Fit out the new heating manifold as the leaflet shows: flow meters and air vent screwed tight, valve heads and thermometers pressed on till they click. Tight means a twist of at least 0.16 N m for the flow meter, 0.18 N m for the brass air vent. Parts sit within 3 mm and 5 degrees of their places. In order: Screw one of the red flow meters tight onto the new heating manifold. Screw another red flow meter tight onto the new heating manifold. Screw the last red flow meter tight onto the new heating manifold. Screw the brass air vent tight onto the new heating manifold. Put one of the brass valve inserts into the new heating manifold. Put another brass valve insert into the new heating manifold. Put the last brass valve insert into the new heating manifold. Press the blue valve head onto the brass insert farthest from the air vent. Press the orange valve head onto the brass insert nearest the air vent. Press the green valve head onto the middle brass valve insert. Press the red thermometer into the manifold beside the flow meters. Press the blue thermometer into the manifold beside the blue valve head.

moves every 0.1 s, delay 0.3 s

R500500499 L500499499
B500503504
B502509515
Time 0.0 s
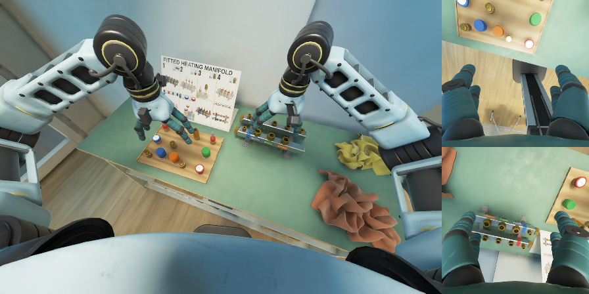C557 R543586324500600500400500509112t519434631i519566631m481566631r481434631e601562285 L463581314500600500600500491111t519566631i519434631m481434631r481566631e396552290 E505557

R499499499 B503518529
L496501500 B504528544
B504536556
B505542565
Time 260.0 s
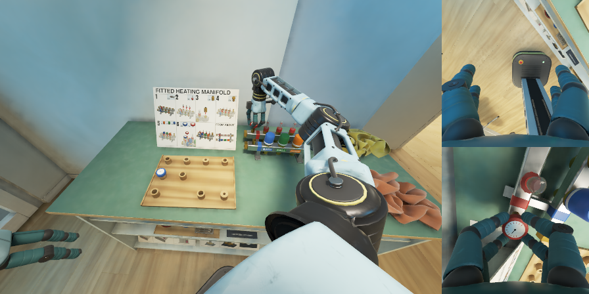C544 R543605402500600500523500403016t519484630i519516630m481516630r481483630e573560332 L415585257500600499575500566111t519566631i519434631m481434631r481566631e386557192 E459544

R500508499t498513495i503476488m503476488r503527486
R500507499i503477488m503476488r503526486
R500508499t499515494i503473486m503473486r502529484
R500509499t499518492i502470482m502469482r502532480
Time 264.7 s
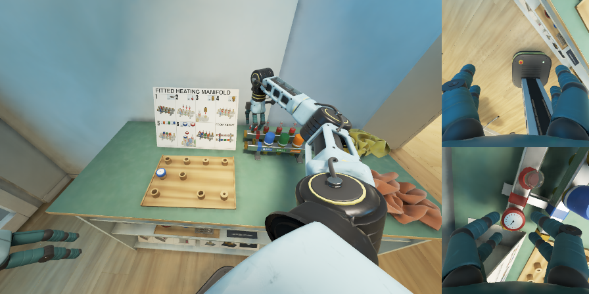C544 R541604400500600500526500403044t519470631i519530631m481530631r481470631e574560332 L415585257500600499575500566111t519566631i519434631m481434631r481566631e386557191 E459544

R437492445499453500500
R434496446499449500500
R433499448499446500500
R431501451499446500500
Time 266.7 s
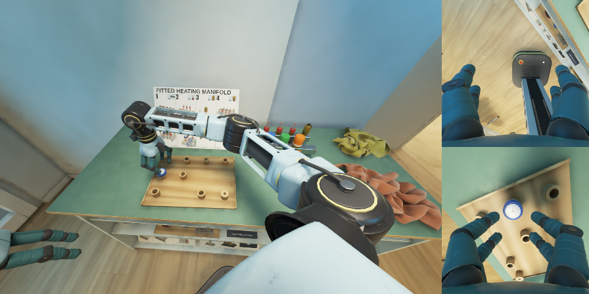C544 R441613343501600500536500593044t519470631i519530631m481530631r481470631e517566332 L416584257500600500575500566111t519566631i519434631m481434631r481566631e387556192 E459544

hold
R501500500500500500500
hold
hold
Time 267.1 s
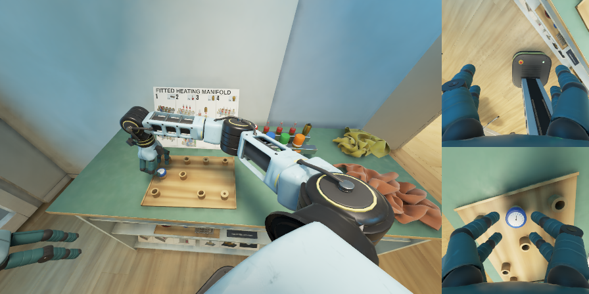C544 R439616343500600500529500596044t519470631i519530631m481530631r481470631e514567331 L416584257500600500575500566111t519566631i519434631m481434631r481566631e387557192 E459544

R501506500
R501512500t500501500i500499500m500498500r500501500
R501519500t500505499i500494499m500493499r500507499
R501521500t500505500i500496500m500495500r500505500
R501519499t500512500i500489500m500488500r500512500
R501514499t500511500i500489500m500488500r500512500
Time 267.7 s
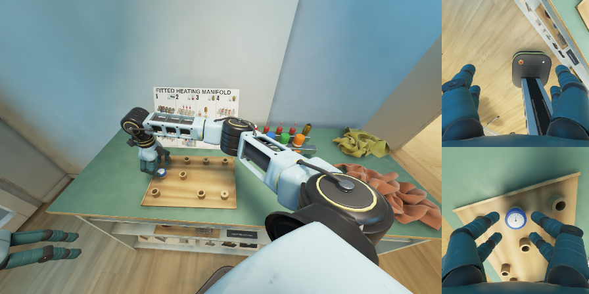C544 R439618343500600500529500596044t519470631i519530631m481530631r481470631e514567331 L416584257500600500575500566111t519566631i519434631m481434631r481566631e387557192 E459544

R501508499t500510500i500489500m500493500
Ri500496500m500498500r500505500
Rt500505498i500494498m500491497r500508497
R501502500t500513494i500480491m500476490r500521490
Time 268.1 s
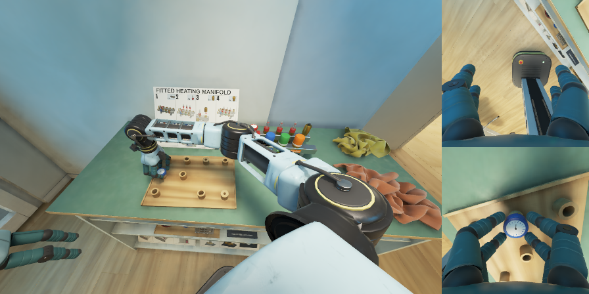C544 R439624343501600500529500596025t519480631i519522631m481520631r481480631e514570330 L416584257500600500575500566111t519566631i519434631m481434631r481566631e387557192 E459544

Rt500521489i500469483m500466481r500532482
Rt500519491i500471485m500468483r500529484
hold
Ri500471485m500468483r500530484
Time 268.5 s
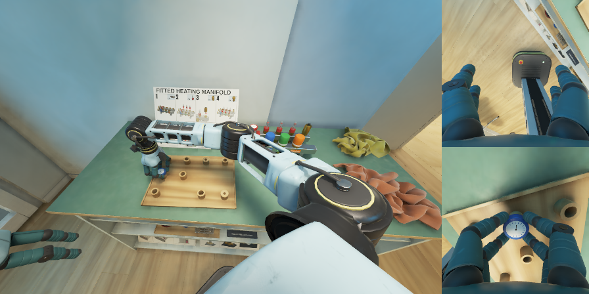C544 R439625343500600500529500596018t519484631i519518631m481518631r481483631e514570330 L416584257500600500575500566111t519566631i519434631m481434631r481566631e387557192 E459544

R501499500t499519491i500470484m500467482r500531483
R501494500
R501488500
R502479500t499514495i500477490m500475489r500523489
R505473501
R517467505t499516493i500474488m500472486r500526487
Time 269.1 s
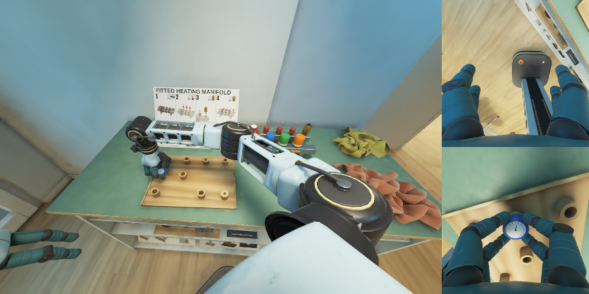C544 R439625343501600500529500596015t520485630i519517630m481516630r481485630e514570330 L416584257500600500575500566111t519566631i519434631m481434631r481566631e387557192 E459544

R531464510t499513495i500479491m500476489r500522490
R546465515i500478490m500475488
R557470519t499515494i500476489m500473487r500525488
R563475521499501500500t499517493i500473487m500471485r500527486
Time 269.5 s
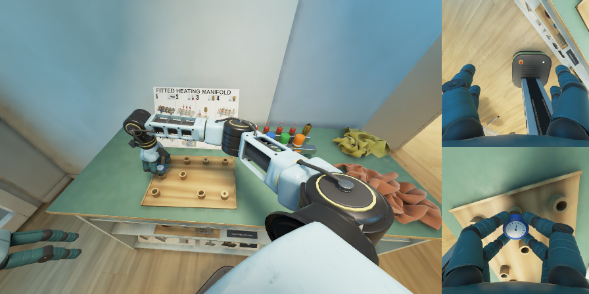C544 R440617344500600500529500596016t519485630i519517630m481517631r481484630e516567332 L416584257500600500575500566111t519566631i519434631m481434631r481566631e387557192 E459544

R566479522t499517492i500472486m500470484r500528485
R567483523499502499500
R568486523i501473486
R568488523
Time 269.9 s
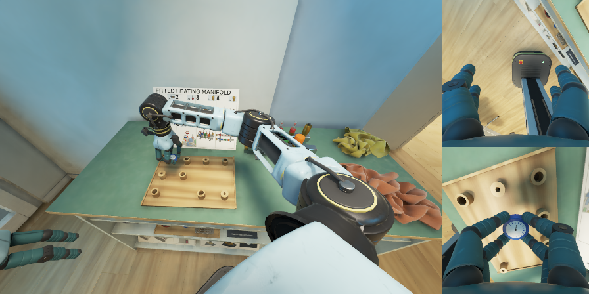C544 R455607349499600501530500596016t519485630i519517630m481517631r481484630e531564337 L416584257500600500575500566111t519566631i519434631m481434631r481566631e387557192 E459544

R568489523500501499500
R569491523
R569492523500501499500
R569493523
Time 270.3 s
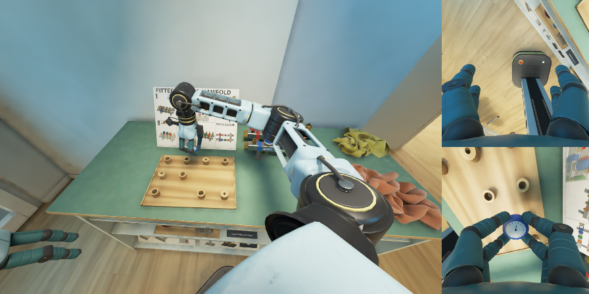C544 R473603356499600500531500595015t519485630i519517630m481517631r481484630e550562338 L416584257500600500575500566111t519566631i519434631m481434631r481566631e387557192 E459544

R569494523499502499500
R569495523
R569497523
R568498523500501499500t499514494i501476488m501474487r501525488
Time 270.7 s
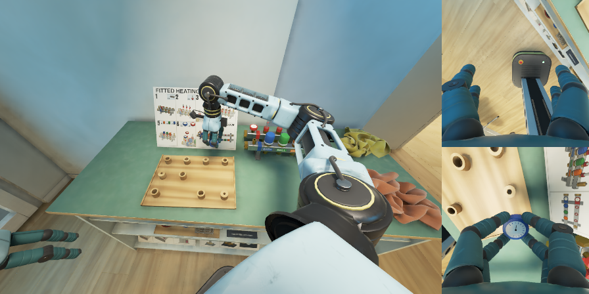C544 R497600364499600500532500595015t519485630i519517630m481517631r481484630e567559335 L416584257500600500575500566111t519566631i519434631m481434631r481566631e387557192 E459544

R567500523t499511496i501481492m501479491r501520492
R564503521i501481492m501478490r501520491
R558505519501501499500t499513495i501478490m501475488r501523489
R545507514t499512496i501481492m501478490r501521491
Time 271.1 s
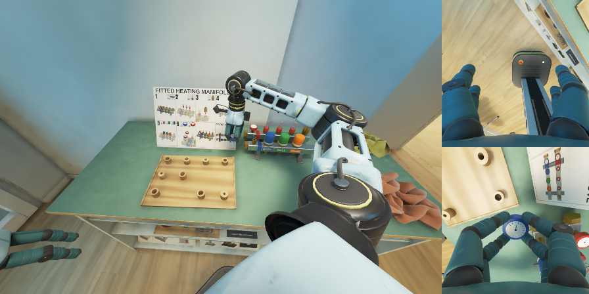C544 R519599372500600500533501594015t519485630i519517630m481517631r481484630e581556328 L415584257500600500575500566111t519566631i519434631m481434631r481566631e387557192 E459544

R531508509i501481492m501478490r501520491
R517506504t499513494i501478490m501476488r501523489
Rt499512495i501482492m501479490r501520491
R502500500500500500500i501482492m501479490r501520491
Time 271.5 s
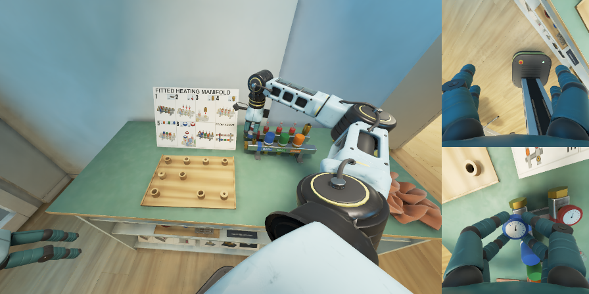C544 R537601379500600500534500594016t519485630i519517630m481517631r481484631e589552322 L415584257500600500575500566111t519566631i519434631m481434631r481566631e386557192 E459544

R500499499i501481492m501479490r501520491
Ri501481492m501478490r501521491
Ri501481492m501478490r501521491
Ri501481492m501478490r501521491
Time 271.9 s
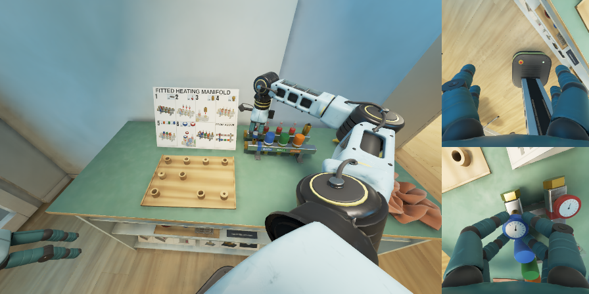C544 R541602380500600500534500594016t519484630i519517630m481517631r481484631e590552321 L415584257500600499575500566111t519566631i519434631m481434631r481566631e386557192 E459544

R500500499i501481492m501478490r501521491
R500502499i501481492m501478490r501521491
R500504499i501481492m501478490r501521491
R500505499i501481492m501478490r501521491
R500506498i501481492m501478490r501521491
R500507498i501481492m501478490r501521491
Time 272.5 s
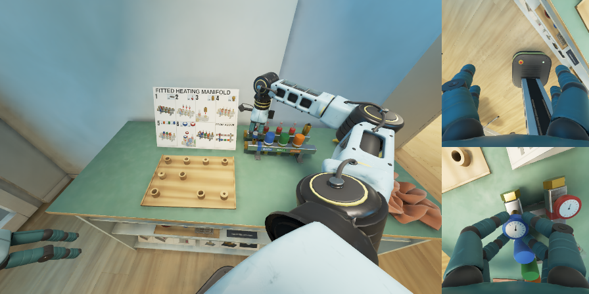C544 R541603380500600500534500594016t519484630i519517630m481517631r481484631e590552321 L415584257500600499575500566111t519566631i519434631m481434631r481566631e386557192 E459544

R500507498i501481492m501478490r501521491
R500507499i501481492m501478490r501521491
R500507499i501481492m501478490r501521491
R500508499t499513495i501479491m501477489r501522490
